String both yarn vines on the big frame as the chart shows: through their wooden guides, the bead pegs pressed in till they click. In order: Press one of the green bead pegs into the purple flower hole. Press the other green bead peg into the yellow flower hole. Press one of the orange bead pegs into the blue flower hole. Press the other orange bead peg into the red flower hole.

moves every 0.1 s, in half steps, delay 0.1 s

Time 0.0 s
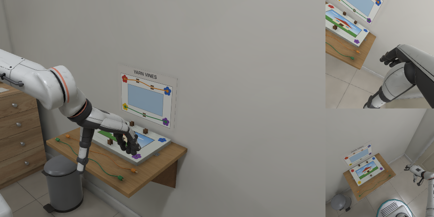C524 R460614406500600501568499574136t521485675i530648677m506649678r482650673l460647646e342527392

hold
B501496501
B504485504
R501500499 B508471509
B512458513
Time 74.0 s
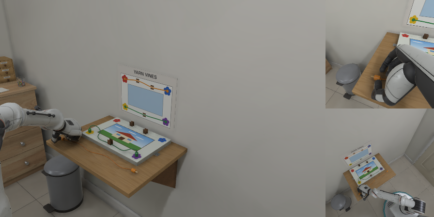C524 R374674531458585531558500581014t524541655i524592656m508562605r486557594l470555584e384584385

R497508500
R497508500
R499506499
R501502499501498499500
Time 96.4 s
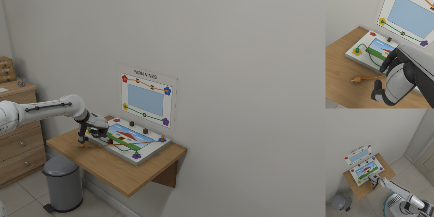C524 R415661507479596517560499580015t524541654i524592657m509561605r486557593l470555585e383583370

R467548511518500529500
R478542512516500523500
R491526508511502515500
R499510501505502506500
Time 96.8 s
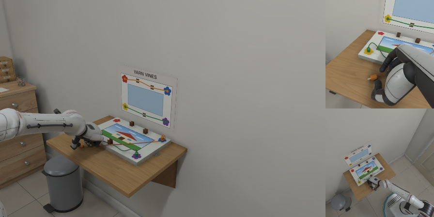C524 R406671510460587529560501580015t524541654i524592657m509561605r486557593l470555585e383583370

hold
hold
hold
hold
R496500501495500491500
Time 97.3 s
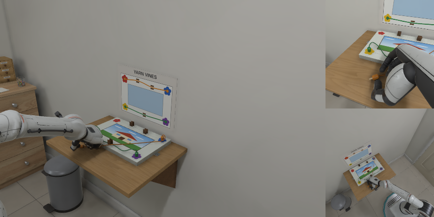C524 R406672511458585532560500580015t524541654i524592657m509561605r486557593l470555585e383583371

R491498505491500481500
R488496508491502478500
R488500508491502478500
R488504508490502477500
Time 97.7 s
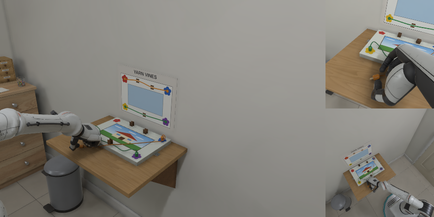C524 R405672511466590528561498580015t524541654i524592657m509561605r486557593l470555585e384583371

R490506507491500478500
R496512504496500487500
R500520500
R501518499
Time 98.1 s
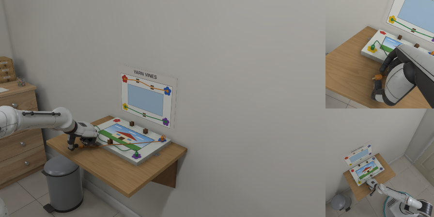C524 R403674513480595522561494579015t524541654i524592657m509561605r486557593l470555585e384583373

R499508496
R492502488
R485500478
R480498472
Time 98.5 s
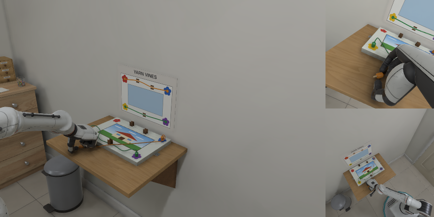C524 R402677512481596522561494579015t524541654i524592657m509561605r486557593l470555585e384583373

R483492475
R498482489499498501500
R508478500500494503500
R511486503500486506500
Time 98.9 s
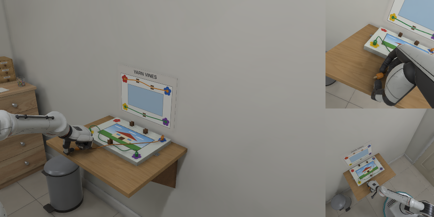C524 R399675508481596522561494579015t524541654i524592657m509561605r486557593l470555585e384583368

R510494502500480508500
R510496502501478510500
R510496502502478509500
R510498502502476509500
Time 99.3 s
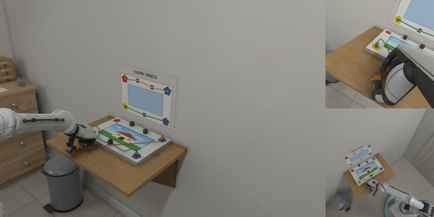C524 R401673508473594519550497587015t524541654i524592657m509561605r486557593l470555585e383583370

R508498503501474510500
R508496503501470513500
R511496503502468514500
R511496503503466516500
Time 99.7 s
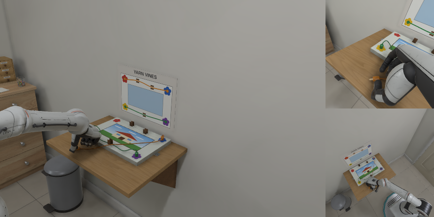C524 R402673509463592513532499595015t524541654i524592657m509561605r486557593l470555585e385583376

R511496503503464516500
R511498503502464514500
R510498505501468513500
R507498502500482508500
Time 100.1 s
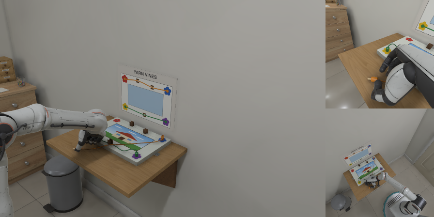C524 R404672510452587504506499600015t524541654i524592657m509561605r486557593l470555585e392584388

hold
hold
hold
hold
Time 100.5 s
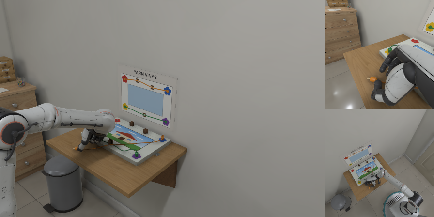C524 R404672510448586500497499600015t524541654i524592657m509561605r486557593l470555585e395586392

hold
R497502497500498500500
R493504498501494499500
R490504498500494497500
R492504497500494497500
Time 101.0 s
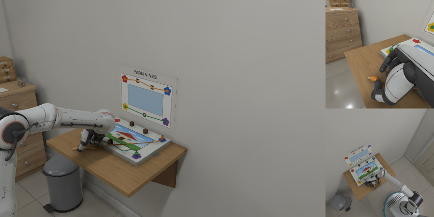C524 R403673510449586499495499600015t524541654i524592657m509561605r486557593l470555585e395586393

R493504495500494497500
R492504497500492497500
R492504497501492499500
R492506497501494499500
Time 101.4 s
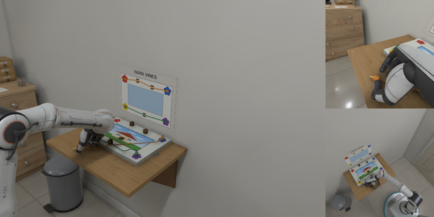C524 R402674510451587496490499599015t524541654i524592657m509561605r486557593l470555585e395586394

R492506497500494497500
R492506497500494497500
R496506498
R499506499
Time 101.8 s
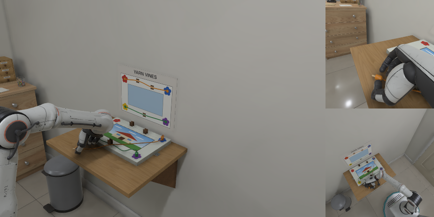C524 R400676509453588494485499599015t524541654i524592657m509561605r486557593l470555585e395586394

R500506497
R500504497
R500502497
R501502499
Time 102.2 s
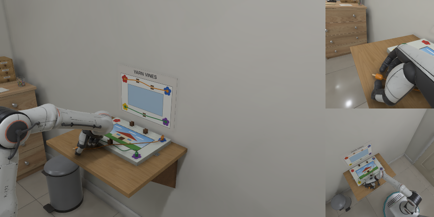C524 R400677509453588494486499599015t524541654i524592657m509561605r486557593l470555585e396586395

R501502499
R501504499
R500506497t500501500
R500498497
hold
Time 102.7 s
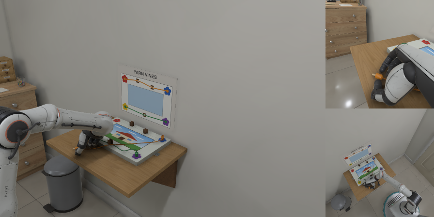C524 R400677509453588495486498599014t525541654i524592656m509561605r486557593l470555585e396586395

hold
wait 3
Rt500504500i501495500
R502502496
R503504494t500504500i501495500
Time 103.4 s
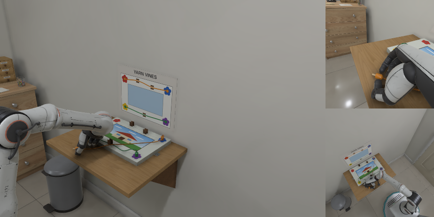C524 R400677509453588494486498599010t525544654i525590657m509561605r486557593l470555585e396586395

Ri500495500
Rt499502500i500495500
R501504499t499502500i500495500
Rt499503500i501495500
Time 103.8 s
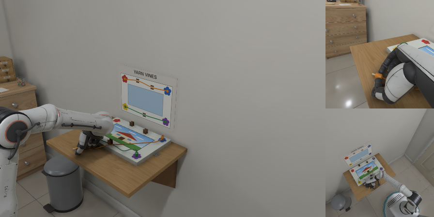C524 R400678509453588495486499599004t526547654i525584656m509561605r486557593l470555585e396586395

Rt499499500i500500501
R499504499t499502499i500498499m500501499r500500499l501500499
Rt499505498i500495497m500500496r500500496l501500496
Rt500508497i501493496m500499495
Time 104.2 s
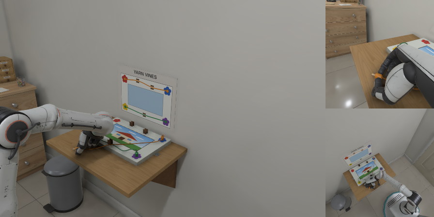C524 R401678509453588494486499599003t526547654i526582656m509562605r486557593l470555584e396586395

Rm500500495r500500496l501501496
Rt500509498i502493497m500500495r500500496l501501496
Ri501493497m500500496r500501496
Rm500500496r500501496l500501497
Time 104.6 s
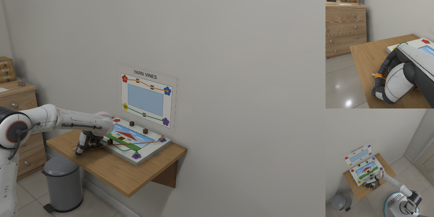C524 R401678509453588494486499599002t526548653i526581656m509562599r486557588l470556579e396586395

Ri501492497m500500496r500501496l500501497
R499502499m500500496r499501496l500501497
R499498499m500500496r499501496l500501497
R499496499
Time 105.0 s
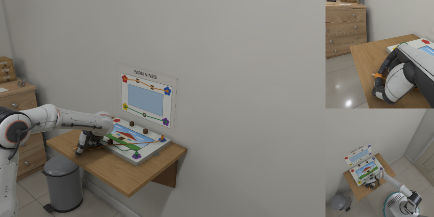C524 R401678509453588494486499599001t526549654i526581656m509561593r486558583l470558575e396586395

R500492497t500508497m500502498r500502498l500501498
R501484499501500499500t500505498i501494497m500502498
R503476497500502497500t500503499i500497498r500502499
R504466496502508496500
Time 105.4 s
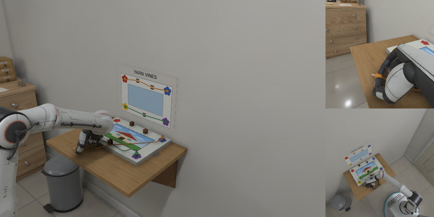C524 R401676509453588495486498599002t525549654i526581657m509563589r486560580l469559572e395586394

R509458495502512493500i501496498
R513448494502518487500t501505498i501495498
R516438491502522485500i501494497
R520426490504528480500t501506497i501493497
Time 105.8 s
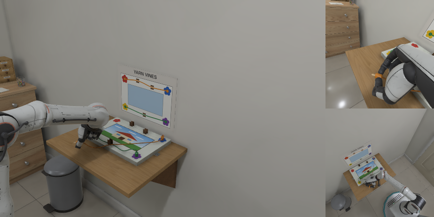C524 R403666508459591501497498600003t525548654i526581657m509563589r486561579l469559572e391584387

R523418493504532478500t501507497i501492496
R524412497506534473500t501508497
R527412506507536472500
R527412518510534469500t501509497i502491496
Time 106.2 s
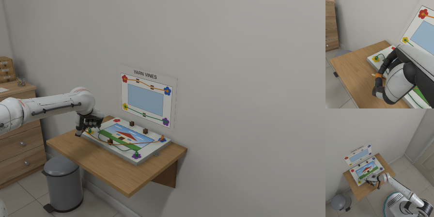C524 R408651507473596510518494598002t525549654i526581656m509563589r486561579l469559572e384583373

R527414532510528467500
R525414548510522467500
R524416565512516465500
R523422579513510467500
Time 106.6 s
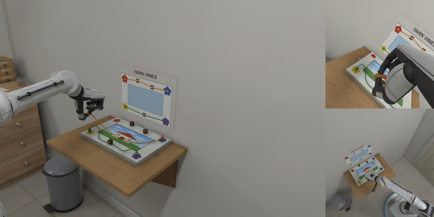C524 R416630517502598522537479590002t525549654i526581657m509563589r486561579l469559572e383583370

R521428589513504467500
R521442597513500467500
R519454604511496468500
R520468606510492472500
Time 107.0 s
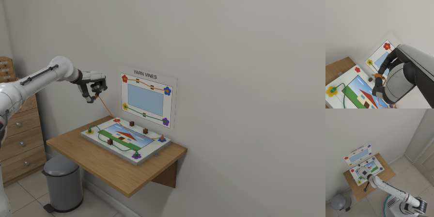C524 R422615537525592530532463587002t525549654i526581657m509563589r486561579l469559572e386583383

R523480603508490474500
R525492602508490476500
R524502600505490479500
R525510599504490480500
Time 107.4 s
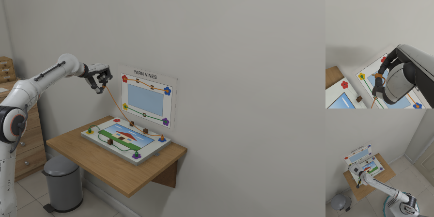C524 R427611557538586535521456587002t525549654i526581657m509563589r486561579l469559572e388588403

R525518596505490482500
R524520586505490485500
R521518573504492486500
R517514560503494489500
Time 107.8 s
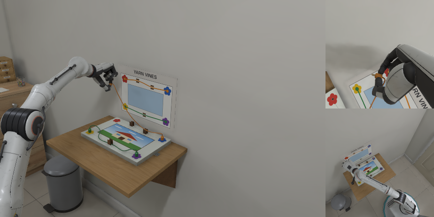C524 R432614580546580538508453588002t525549654i526581657m509563589r486561579l469559572e391598423

R515512552502494490500
R514508539503494492500
R509508527503496494500
hold
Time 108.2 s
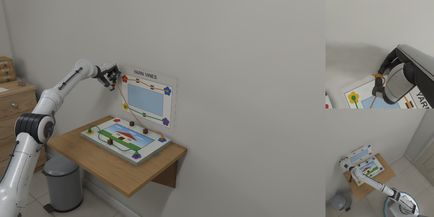C524 R435617591549577541502452588002t525549654i526581657m509563589r486561579l469559572e393608435

R501500501t502506497i501494497m500501500
Rt502505498i500495498
Rt501504499i500496499
Ri500496498m500500501
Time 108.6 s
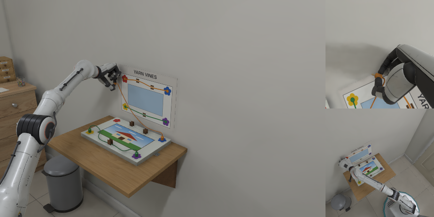C524 R435617592550576541501452588003t526548654i526581657m509564589r486561579l469559572e394610436

R510496491497498494500r499500500l500500501
R525494477492498485500
R537494469488498481500
R538494468487496480500
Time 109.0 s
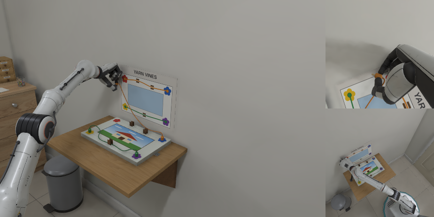C524 R439616589555574539496455589003t526548655i526581657m509564590r485561580l468559573e394609435

R540500469483494481500
R540508472478494479500
R529528482481496485500t501505498l501500500
R513548491489498494500t501506497i501495497
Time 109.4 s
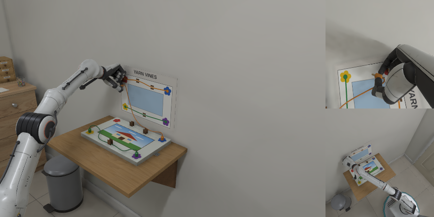C524 R448618583565569532486469594003t526548655i526581657m509564590r485561580l468559573e396607433

R503560497t501507497i501494497
R500560497497500500500t501504498i501496498m500500499
R499560496497502500500
R496560493496506498500t500505498i501495498
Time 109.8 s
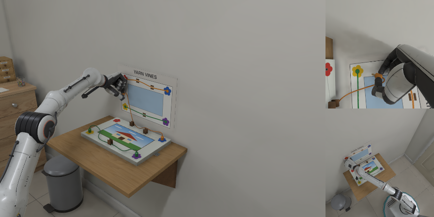C524 R449631583566570529486473595003t526548654i526581657m509564589r485561580l469559573e396606431

R488556490492514500500i500496498m500500501
R480544483489524502500i501495498
R474534478487532501500t501506498i501494497
R474528475487536501500t501507498i501493497m500500499
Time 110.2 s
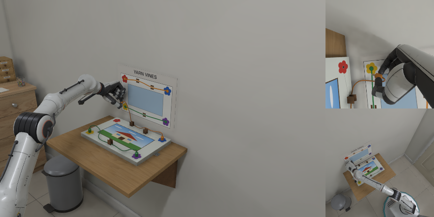C524 R446643580568572516498480598003t526548654i526581657m509564590r485561580l469559573e394607433

R473530476487536501500t501508497i501492496r500501499
R474530478486536499500t501509497
R481520482489526499500t501509496i502491495
R489508488494512500500l500500499
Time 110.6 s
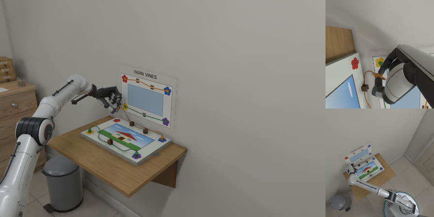C524 R441650574568573492523488597002t526549654i526581657m509564589r485561580l469559573e389615442

Ri502491496
Rt501507497i501493496
Rt500504499i500496498
Rl501500501
